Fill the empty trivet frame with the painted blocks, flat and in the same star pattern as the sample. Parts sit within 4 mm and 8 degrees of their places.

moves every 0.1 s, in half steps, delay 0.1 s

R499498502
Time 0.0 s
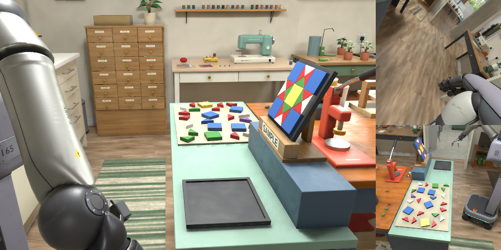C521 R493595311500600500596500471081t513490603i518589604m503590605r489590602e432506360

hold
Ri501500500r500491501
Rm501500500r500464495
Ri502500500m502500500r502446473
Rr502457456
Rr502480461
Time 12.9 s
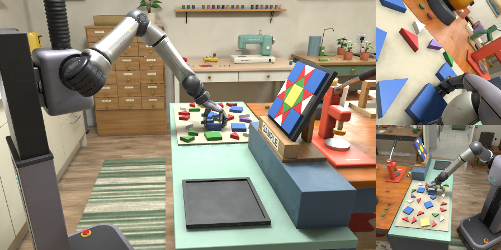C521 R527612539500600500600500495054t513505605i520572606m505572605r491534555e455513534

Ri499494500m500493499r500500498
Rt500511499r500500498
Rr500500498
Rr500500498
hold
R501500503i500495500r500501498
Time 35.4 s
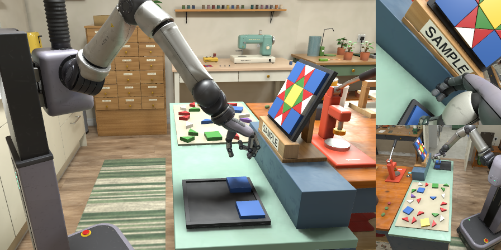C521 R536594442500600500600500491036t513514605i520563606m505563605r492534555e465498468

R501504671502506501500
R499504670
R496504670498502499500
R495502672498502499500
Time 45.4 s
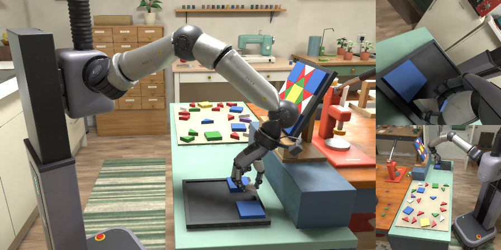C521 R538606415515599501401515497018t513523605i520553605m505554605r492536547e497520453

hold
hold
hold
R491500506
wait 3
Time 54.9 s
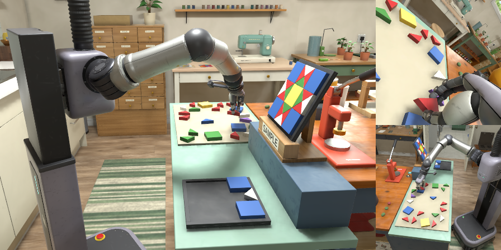C521 R548599544500600499540501592018t513524604i520554605m506555605r492536547e503525466

R468500385500418500500
R460500368499420502500
R453500353499428502500
R449500345501440503500
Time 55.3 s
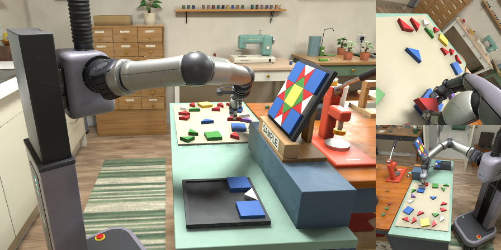C521 R544598525501600500494500600018t513524604i520554605m506555605r492536547e501537448

R447500341501454503500
R448502340498468503500
R451502339
R454504339
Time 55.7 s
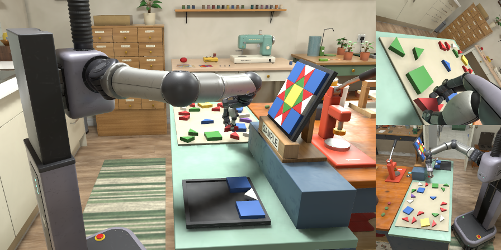C521 R536598498501600501465499594018t513524604i520554605m506555605r492536547e490546430

R459504338498502503500
R466504335498508503500e409564449
R473502335498514503500e421546462
R482502334496520502500
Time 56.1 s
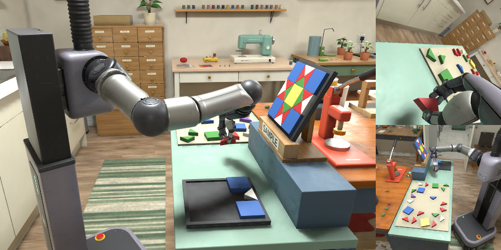C521 R530598470501600501464499593018t513524604i520554605m506555605r492536547e473559418

R490500335498524503500
R499502334498526503500
R509506340498524503500
R515512349498522503500
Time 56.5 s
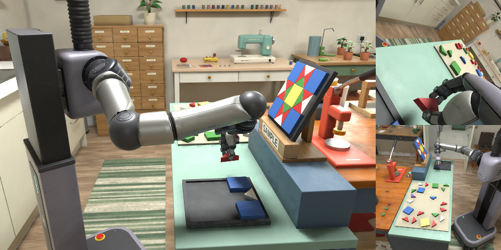C521 R529598437501600501478499598018t513524604i520554605m506555605r492536547e461564413

R519522372498520503500
R519536399498516503500
R514540434
R507534466499506502500
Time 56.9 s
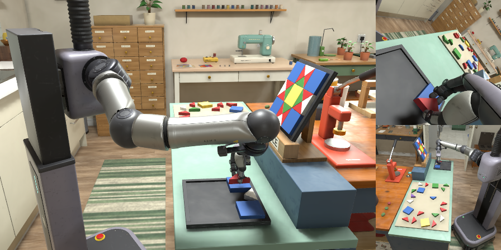C521 R532603415500600501489499599018t513524604i520554605m506555605r492536547e466562414

R499520487
R494510501
hold
hold
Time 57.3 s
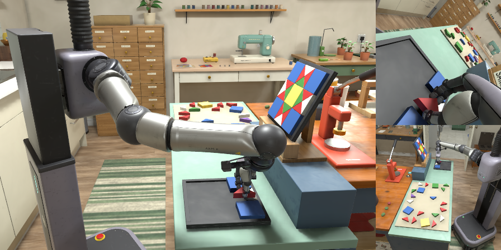C521 R534606411500600501491499600018t513524604i520554605m506555605r492536547e467561415

hold
R492502511
hold
R492504511t500511497
R493508514
R493510514
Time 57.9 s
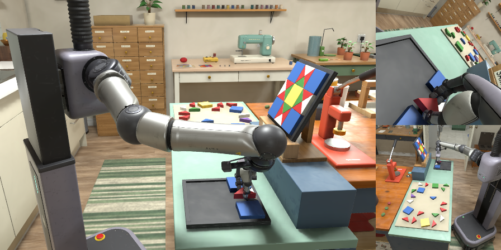C521 R534606411500600500491500600018t513524604i520554605m506555605r492536547e467561415

R491512513
R490512510
R490512510
R493508510
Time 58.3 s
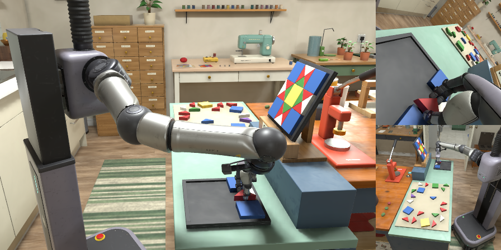C521 R534608411500600500491500600018t512524604i520553605m506555605r492536547e467561415

R496504512
R498502510
R498502510
hold
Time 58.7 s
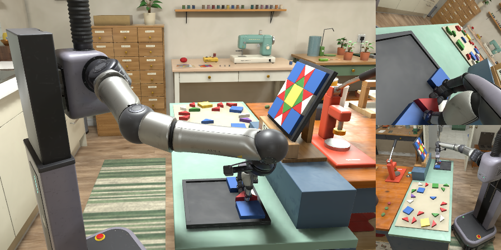C521 R535609411500600500491500600018t512524604i520553605m506555605r492536547e469561416

R491500513
hold
hold
hold
hold
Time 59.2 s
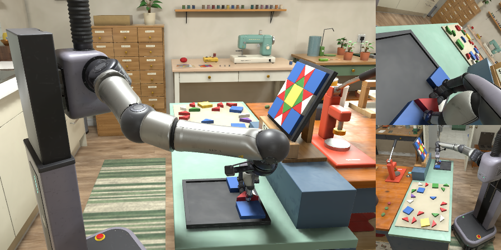C521 R536609411500600500491500600018t512524604i520553605m506555605r492536547e469560416

Rt501506499i499497499m500497499
Rt501500500i500499500m500499500
Rt500499500i500502500m500502500
R488498514t500498500i500503500m500503500
R489488512t500497500i500504500m500504500
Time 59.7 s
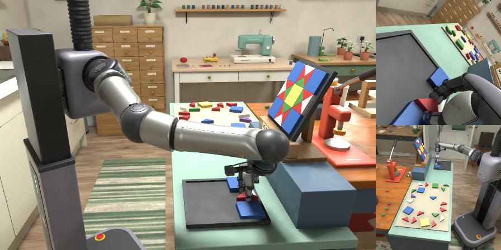C521 R536609411500600500491500600022t513522605i521555606m506557605r492536547e469560416

R488474514t500493500i500508500m500507500r500499502
R487454522502500501500t500494500m500505500r500499504
R482438536500504500500r500499504
R474428562500512500500r500499505e480514494
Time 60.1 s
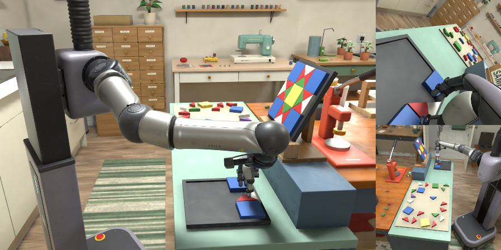C521 R535603412500600500492500600034t513516605i521563606m506563605r492535550e468560415

R463424589500520500500i499500500r500499504
R454428619500530500500r500499504
R448438642500538500500
R449460657502546501500
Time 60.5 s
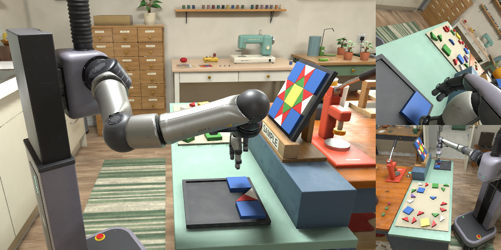C521 R529591427501600499505501600035t513515605i520563606m506563605r492534555e460565413

R455480666502552501500e460528499
R471494672502560501500e476520500
R487500673503568499500
R506502667503574499500
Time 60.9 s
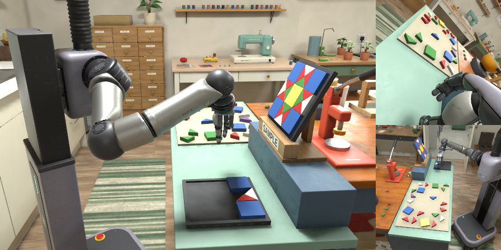C521 R522587458500600498541502591035t513515605i520563606m506563605r492534555e451570412

R523500660503580499500
R541500648503582499500
R553502637504582498500
R564502625502582497500
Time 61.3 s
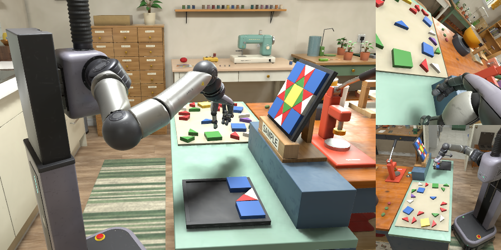C521 R528587483499600499578502563035t513515605i520563606m506563605r492534555e465561414

R573502616502582497500
R580502609499584497500
R585506605499584497500
R589516600499584497500
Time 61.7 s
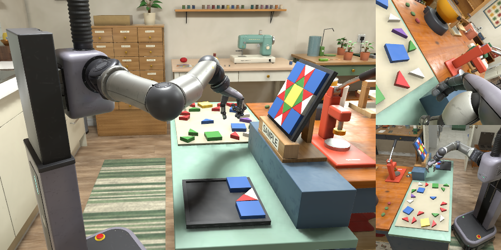C521 R541587501499600500598501519035t513515605i520563606m506563605r492534555e489546429

R589530593499582497500
R582546581499576497500
R571556569499564497500
R552550551499548497500
